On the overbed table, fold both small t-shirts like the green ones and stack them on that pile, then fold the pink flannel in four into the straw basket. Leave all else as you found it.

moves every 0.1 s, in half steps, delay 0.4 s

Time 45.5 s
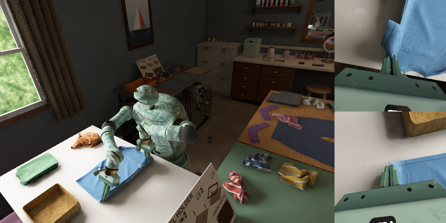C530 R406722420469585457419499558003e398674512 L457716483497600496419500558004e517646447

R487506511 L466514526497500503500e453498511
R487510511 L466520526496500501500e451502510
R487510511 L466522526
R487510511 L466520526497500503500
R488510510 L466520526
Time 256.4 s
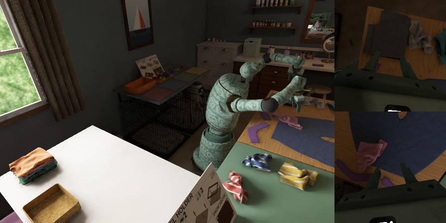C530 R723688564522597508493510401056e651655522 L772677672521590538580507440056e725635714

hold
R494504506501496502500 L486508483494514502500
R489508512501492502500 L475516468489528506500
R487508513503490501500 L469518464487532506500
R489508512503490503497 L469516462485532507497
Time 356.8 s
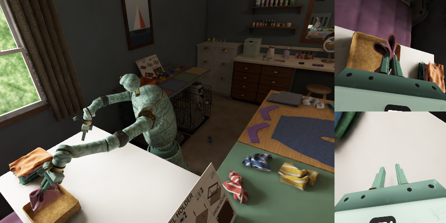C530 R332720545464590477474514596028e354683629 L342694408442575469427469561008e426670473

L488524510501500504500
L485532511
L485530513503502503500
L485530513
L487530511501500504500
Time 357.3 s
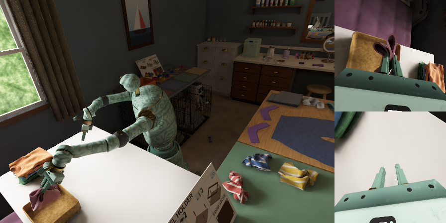C530 R332720545464590477474514596028e354683629 L342695409441575469427468561008e427671473

L492530507
L497530503
L501530502
L503530501
L510532497499502496500
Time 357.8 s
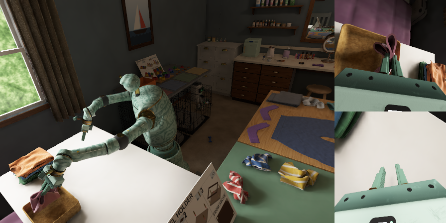C530 R332720545464590477474514596028e354683629 L337704411440574470428466561008e427675472

L520536489498502492500
L524536484495500491500
L524536484494500489500
L523534486492502488500
L523532486491502486500
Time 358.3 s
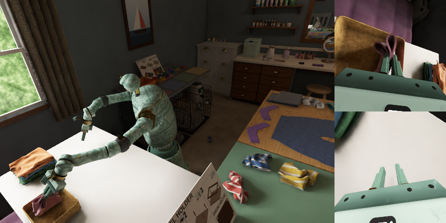C530 R332720545464590477474514596028e354683629 L338712411441575470428468561008e428678471

L523532486491500486500e500498500
L521530487491500486497
L521530487491500484500
L519528488491500484500
L512518492494500489500
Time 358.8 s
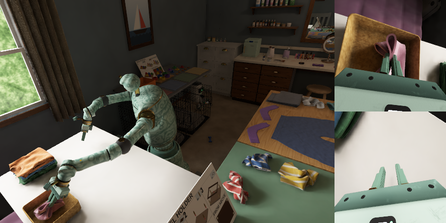C530 R332720545464590477474514596028e354683629 L345722406451579465425482563008e429680470

hold
hold
hold
hold
hold
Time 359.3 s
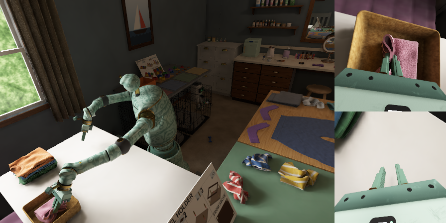C530 R332720545464590477474514596028e354683629 L348727404458582460424492564008e428681471

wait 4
L507502496497500499505
L511502494497500497518
L512502492496500495500
L512502492496500495528
L514500491496500495500
L516500491496500495538
L512498492496500495500
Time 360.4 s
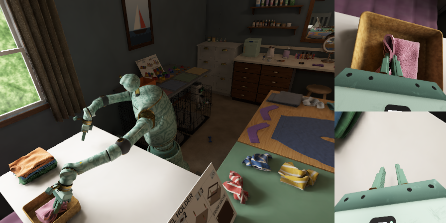C530 R332720545464590477474514596028e354683629 L350726402460582459424495564008e429681471

L511496494497500497500
L510482497497500499500
L508468498
L506458500
L505458503
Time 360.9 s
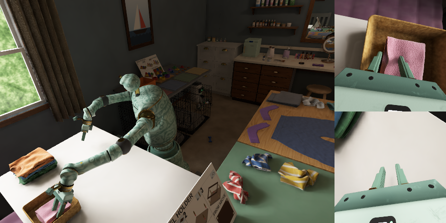C530 R332720545464590477474514596028e354683629 L354726400463582456423500564046e430681470

L506460504
L509462508500500500503
L509460510
L507462510
L507462510
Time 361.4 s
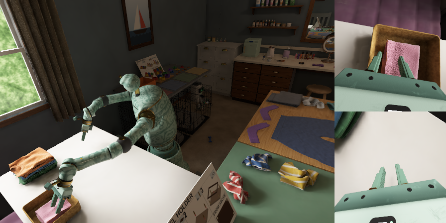C530 R332720545464590477474514596028e354683629 L355716400463582456423500564046e431677470

L507464510e506478500
L506478506
hold
hold
hold
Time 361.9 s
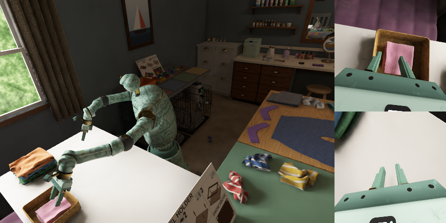C530 R332720545464590477474514596028e354683629 L357705403463582456423500564049e434673470

R501488504501496502506 L509484522500506500505
R502474506501494502511 L518468543499512498509
R504466505499492504500 L523460551501514497500
R502468506499492504505 L521462552502514499504
R500470506501492504500 L521464552502516499500
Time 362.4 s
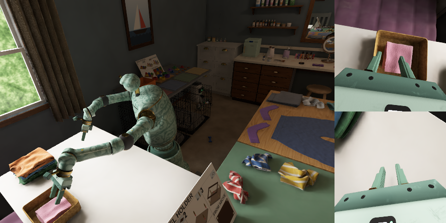C530 R332719545464590477473513595033e354682629 L357703404462582457424500565054e436672469

R500470506501492504505 L521464552502516499503
R502470506499490504500 L518470563501518497500
R502472508499488503505 L514480575501520497500
R502474508499488504500 L511486580503520497500
R503474510499488504505 L511488580503522497505
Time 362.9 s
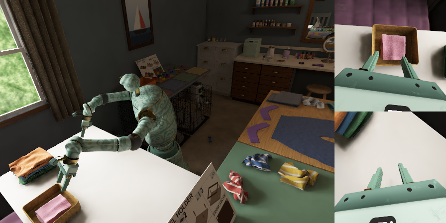C530 R332710547463589475466512593049e354678631 L363693418458583463434500575065e448671467

R503474510499488504500 L511488580503522497500
R502472508499488504505 L512486582501522497503
R502474508499490504500 L511486580501522497500
R503474510497490505505 L511486580503522497500
R501472510497488505500 L511486580503522495500e508488504
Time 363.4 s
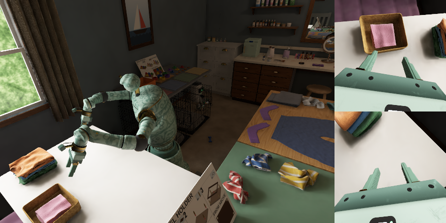C530 R332702549462588470455511589059e353675634 L366688438453584472449500586070e456673466

R502472508499488504505 L512486582501522496505
R502474508499488504500 L512486582501522497500
R502474508499488504505 L511488580503522497500
R503474510499490504500 L511488580503522497500
R503476510499490504500 L512488576503520497500
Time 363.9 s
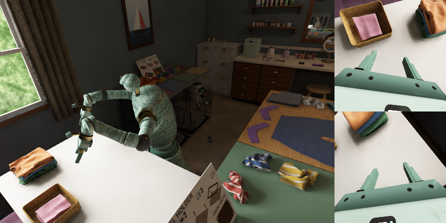C530 R333695551462585465446510583074e352673638 L368684459451585481466501594078e459672466

R502484506 L509492548501512497500
L504498520502504499503
hold
L500502500
hold
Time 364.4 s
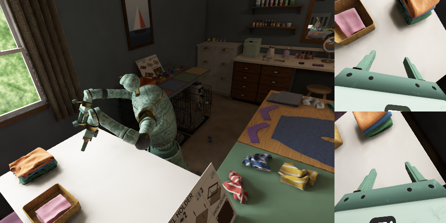C530 R333688553462584461438509578079e352671640 L371681477451586491482500598078e459670467

hold
hold
hold
hold
hold
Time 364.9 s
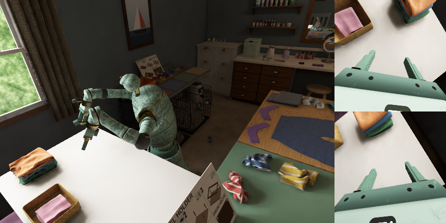C530 R333688552462584461438509578079e352671640 L371681478451587492483500598081e458670467

hold
hold
hold
hold
hold
